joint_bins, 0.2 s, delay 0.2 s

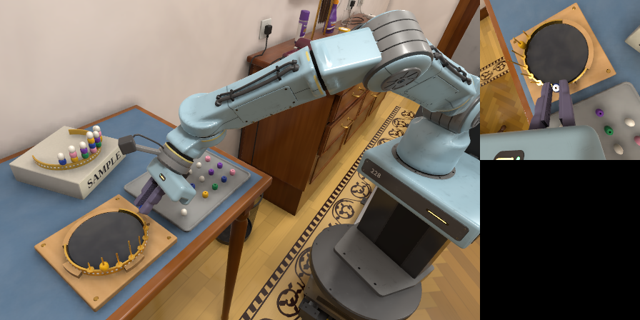R joints -2 62 -36 74 -73 -43 -76, 798 -161 852, 69 7 -72, 9 -100 -1, 12. Torso joints 477. Camera 905 257 1289, -49 -62 -61, -83 55 10

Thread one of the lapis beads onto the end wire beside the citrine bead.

129 145 118 84 104 121 180 27 128
